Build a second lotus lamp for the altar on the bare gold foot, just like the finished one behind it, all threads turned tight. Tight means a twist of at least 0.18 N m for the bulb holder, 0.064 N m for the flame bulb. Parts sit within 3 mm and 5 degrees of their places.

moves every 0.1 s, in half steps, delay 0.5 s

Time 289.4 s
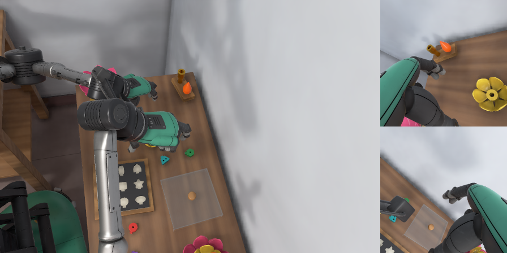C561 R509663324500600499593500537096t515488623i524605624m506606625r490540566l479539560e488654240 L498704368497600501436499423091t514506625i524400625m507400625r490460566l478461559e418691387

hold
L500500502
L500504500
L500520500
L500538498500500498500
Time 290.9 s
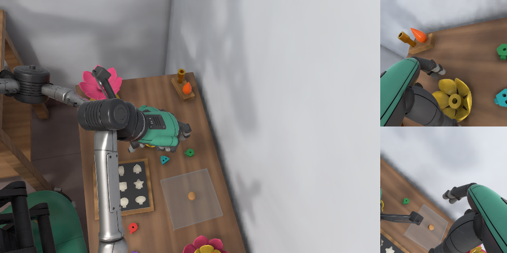C561 R509663324500600500593501537096t515488623i524605624m506606625r490540566l479539560e488654240 L506727363500600500443500418091t515506625i524400625m507400625r490460566l478461559e417698381

Lt500497500i500505500m500505500
Lt500497499i500506500m500505500
Li500506500m500505500
Lt500497500i500506500m500505500
Lt500494500i500506500m500505500
Lt500499500i499500500m500505500
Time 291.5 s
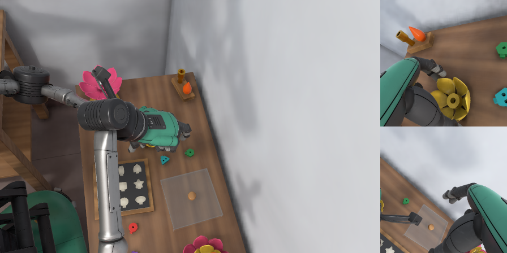C561 R509663324500600500593501537096t515488623i524605624m506606625r490540566l479539560e488654240 L506728363500600500443500418083t515503625i524406625m506404625r490460566l478461559e417698381

Li500499500m500505500
Lt501495501i500503501m500501500
Lt501488501i500506500m500503499r500499498l501500498
Lt501483501i499508500m500505499r500500497
Lm500506499r500500497l501500497
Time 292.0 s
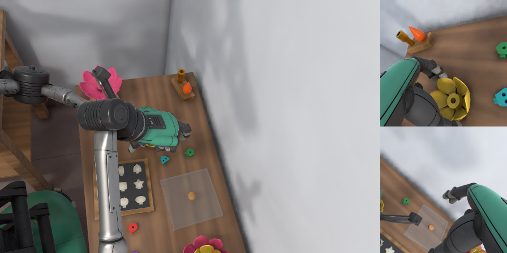C561 R509663324500600500593501537096t515488623i524605624m506606625r490540566l479539560e488654240 L506728363500600500443500418073t514500624i524412625m506412625r490460566l478461559e417698381

Lt500485501i499508500r500500497
Lr500500497l500500498
Lr500500497l500500498
hold
Lr500499497l500499498
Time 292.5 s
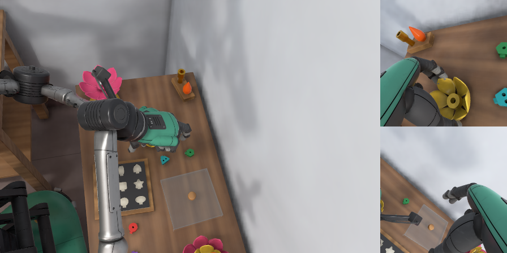C561 R509663324500600500593501537096t515488623i524605624m506606625r490540566l479539560e488654240 L506728363500600500443500418071t515499624i524413625m506412625r490460563l479461557e417698381

L500496500
L498478500r500499498l500499498
L493454503
L484432514500504500500r499499498l500499498e500476524
L470420521500508500500
L463412528500510500500
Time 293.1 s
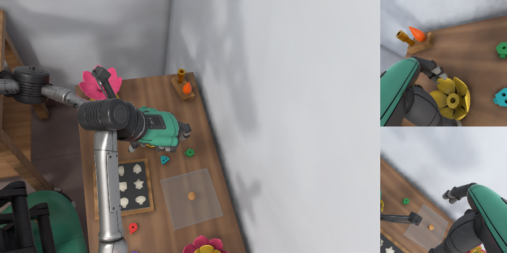C561 R509663324500600500593501537096t515488623i524605624m506606625r490540566l479539560e488654240 L506728363500600500443500418071t515499625i524413625m506412625r490459559l479460554e417698381

L459410530500512500500t500486500r500498499
L456412535502512502500
L451418539502510502500
L440430545500512502500e457464552
L431448552500512500500e432446572
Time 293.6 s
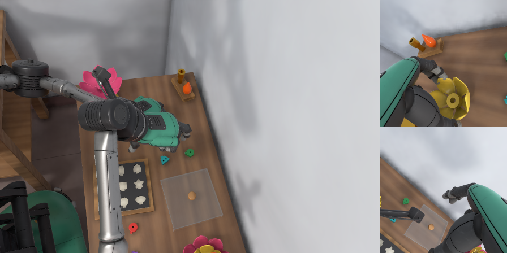C561 R509663324500600500593501537096t515488623i524605624m506606625r490540566l479539560e488654240 L501712366500600500440500420071t515499625i524413625m506412625r490458556l478458551e416693387

L424468558500512500500e404436578
L419484562500510502500e388442567
L417492561498510502500e379454549
L422500558498510502500
L442506545500508502500
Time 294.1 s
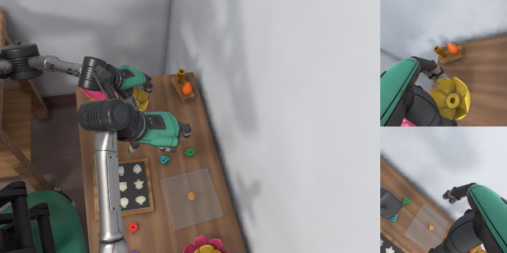C561 R509663324499600500593501537096t515488623i524605624m506606625r490540566l479539560e488654240 L488692376500600500432500427071t514499624i524413625m506412625r490457556l478458551e406684400

L463510528
L482508513
hold
hold
hold
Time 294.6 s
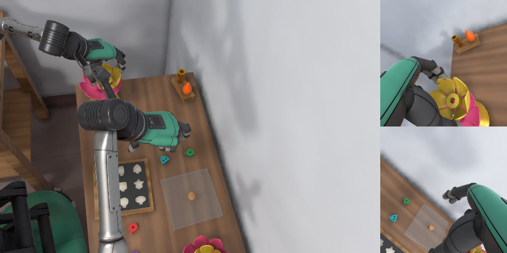C561 R509663325500600500593501537096t515488623i524605624m506606625r490540566l479539560e488654240 L468688392500600500425500434071t514499624i524413625m506412625r490457556l478458551e376672412

L500510500500500498500
L498520498
L498520500500500498500
L500516500
L500512500
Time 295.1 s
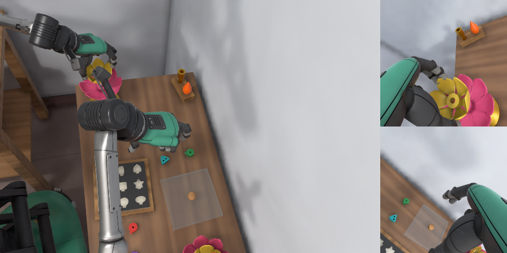C561 R509663324500600500593501537096t515488623i524605624m506606625r490540566l479539560e489654240 L464690394500600500425500434071t514499624i524413625m506412625r490457556l478458551e372670412

L500510500
L504510503495500503500
L507510505492500509500
L505510505
L502512502
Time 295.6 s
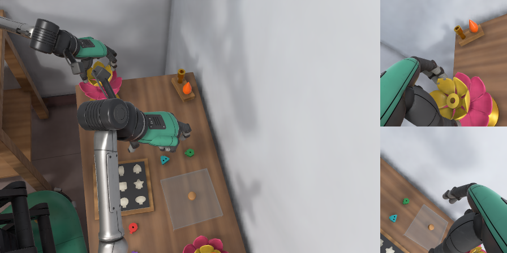C561 R509663325500600500593501537096t515488623i524605624m506606625r490540566l479539560e488654240 L464694394501600500425501434071t514499624i524413625m506412625r490457556l478458551e370670412

L500514502
L500514502
hold
hold
hold
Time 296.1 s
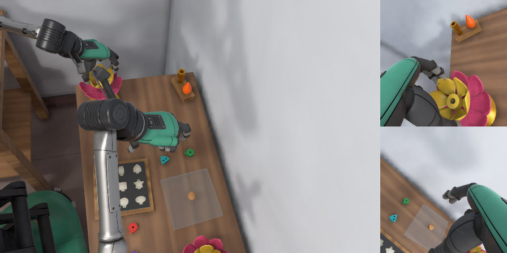C561 R509663324500600500593500537096t515488623i524605624m506606625r490540566l479539560e488654240 L465697395497600496425495434071t514500624i524414625m506413625r490457556l478458551e371671412

L498506500505500495500
L496512497508500491500t501489501i500505500m500504500
L496510497t500496500i500501500m500501500
Lt500501500i500499500m500499500
Li500499500m500499500
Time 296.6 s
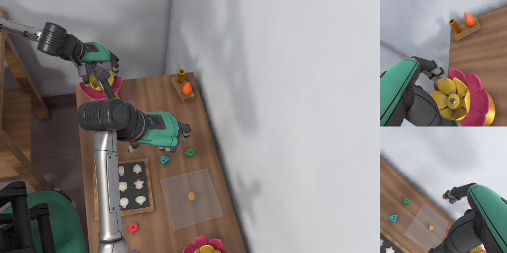C561 R509663324500600500593501537096t515488623i524605624m506606625r490540566l479539560e488654240 L465699394497600496425496434071t514500624i524414625m506413625r490457556l478458551e370671411

Lt500502500i500498500m500498500
L498500500t500502500i500497500m500497500
Lt500505500i500493500m500493500r500501501l500501501
Lt501505500i500490500m500490500r500501502
Lt501502500r500502506l501502505
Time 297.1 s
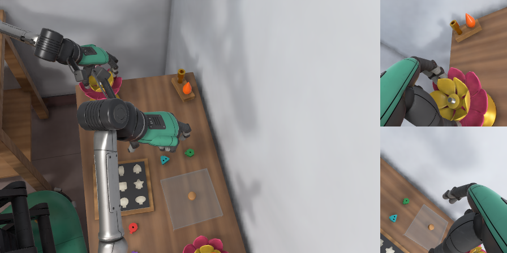C561 R509663325500600500593501537096t515488623i524605624m506606625r490540566l479539560e488654240 L464701394501600500425501434074t514501624i524412625m506412625r490457556l478458551e368670412

Lr500501504l501501504
R498502502t500503501i500494501m500497500 L500494500t500498501r500501507l501502504
R490518515508496503500t500508501i500489501m500492500e500498490 L500472500r500501505l501501503
R481536529515492507500t500512501i500486501m500488500e500510486 L506448501t500495500i500503500m500503500r500501505l500500504
R473554542521490509500t500512500i500488500m500488500 L531446511500494500500t500490500i500508500m500508500
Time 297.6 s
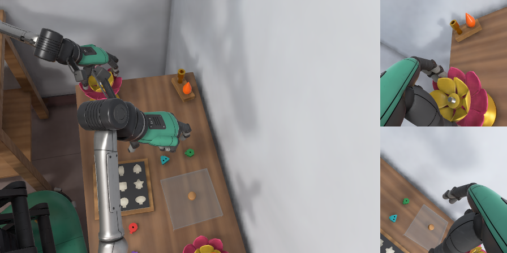C561 R509663325500600500593501537096t515488623i524605624m506606625r490540566l479539560e488654240 L464701394501600500425501434089t514507624i524403626m506403625r490458557l478459552e368670412

R469570554524488512500t500511500i500489500m500488500 L563460524500488500500t500490500i500512500m500512500r500500501
R466576561528486515500t500512500i500496500m500488500 L589478537500482500500t500489500i500511500m500512500
R466576561530486515500t500507500i500496500m500495500 L601492541502480500500t500489500i500512500m500512500
R464574561530486513500t500505500i500497500m500495500 L607498542502478500500t500490500i500512500m500512500
R462574559530486513500t500509500i499494500m500496500r500500499l500501499 L607498542502478500500t500491500i500511500m500511500e600494468
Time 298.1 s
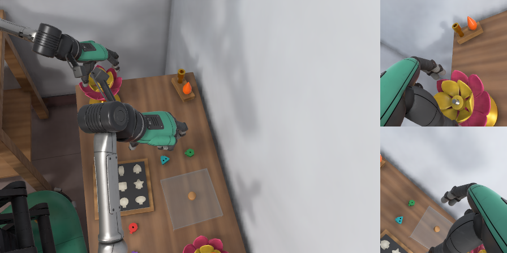C561 R506668329497600506592501540081t515498624i524592626m506596625r490540566l479539560e489657238 L465694395501600500425501434085t515503625i524403626m506402625r490460566l479461559e373672412

R462576561530486513500t500501500i500499500m500498500r500501500 L607502542500478498500t500492500i500505500m500505500
R464578561530486513500t500509499i500495499m500495499r500500499 L604506543502478498500t500501500
R464578561528486515500t500497500i500502500m500501500r500500501l500500501 L602522543502478498500t501496499i500504499m500504499r500500499l500500499
R464578561528486515500i500502500 L599536540502478498500t500497500i500502500m500502500r500500499l501500500
R463576563528486513500 L589556537502480498500t500495500i500502500m500502500
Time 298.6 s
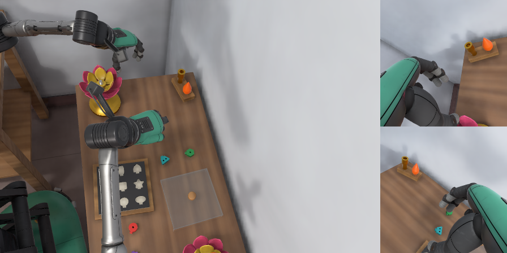C561 R496688346482594529586500552058t515511624i524583626m506584625r490540566l479539560e486673238 L490690405500600499437499422049t515486625i524422626m506422625r490460566l478461560e401676405

R461574563528488513500 L578566533503482496500t500499500i500499500m500499500r500500501
R459566562525490510500 L555562523503486496500
R460558560519492507500 L536546516503490496500
R463544553513494504500 L517526509
R466534545510498504500
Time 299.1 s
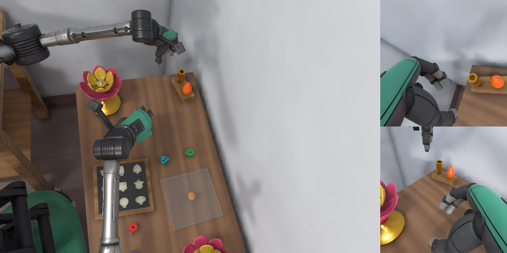C561 R486708363465581548578497562054t515513624i524582625m506582625r490540566l479539560e480689241 L516695415499600499453498411037t515480624i524428625m506428625r490460566l479461559e425671391

R467528543506500503500
R467524543504500501500
R471518540 L500500502
R477514531502500500500e479514531
R485506518
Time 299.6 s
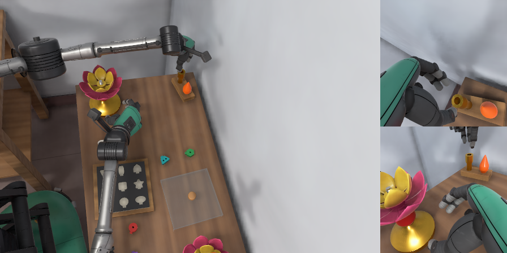C561 R475723378455569557573491568056t515512624i524582625m506583625r490540567l479539560e473699250 L527707420500600500462499408037t515479624i524427625m506427625r490460567l479461560e433668381

hold
hold
hold
R493502505 L500518498
R488504512 L498536498500500502500
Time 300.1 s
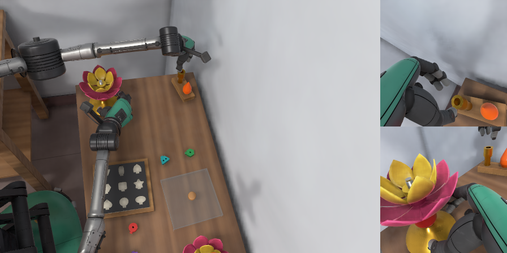C561 R467728388454566559573490568056t515512624i524582625m506583625r490540567l479539560e467702258 L527708420500600500462500408037t515480624i524427625m506427625r490460567l479461560e433669382

R488508510498500500500 L498542498
R495512503 L498536498
L500532498
L500524500
Rt498499500 L500514502
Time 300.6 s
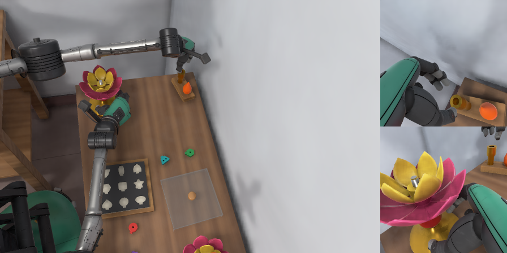C561 R466728389454566559573490568056t515512624i524582625m506583625r490540567l479539560e466702260 L527711420500600500462500408037t515480624i524427625m506427625r490460567l479461560e433670381

Rt497499500m500499500 L500506502
L500500500
Lt500497500i500502500m500502500
Rt496499500 Lt500495500i500504500m500504500
hold
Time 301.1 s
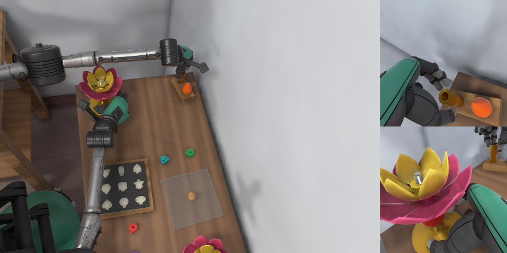C561 R465729390454567559573491568056t517512624i524582625m506583625r490540567l479539560e466703260 L526719420499600500462500408037t515480624i524427625m506427625r490460567l479461560e433673380

Lt500496500i500504500m500504500
Rt495499500 Lt500496500i500504500m500504500
Lt500496500i500504500m500504500
Rt495498500 Lt500496500i500504500m500504500
Lt500496500i500504500m500504500
Lt500501500i500502500m500499500
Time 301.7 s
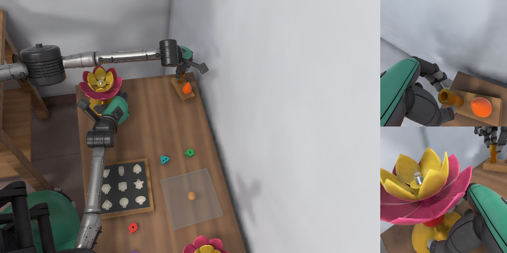C561 R465729390454567559573491568056t517512624i524582625m506583625r490540567l479539560e466702260 L526719420499600500462500408029t515475624i524431625m506431625r490460567l479461560e433673380

Rt495498500 Lt500494498i499502499m500502499r500500499l500500499
Lt501487496i499504498m500505498r500500497l500500497
Lt501482494i499507498m500508497
Rt494498499 Lt501484495r500500497
R500506500500500498500 Li499508498r500500497l501500498
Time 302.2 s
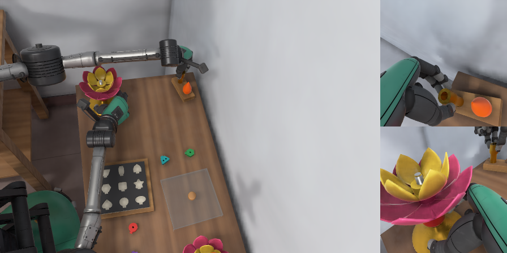C561 R465729390454567559573491568056t516512625i524582625m506582625r490540567l479539560e466702260 L526719420499600500462500408021t515472625i524436625m506435625r490460567l479461560e433673380

Lr500500497l501499498
L500500500498500500500r500500497l501499498
Lr500500497l500500498
hold
Rt494499500 L500496500t502485496r500499497l500500498
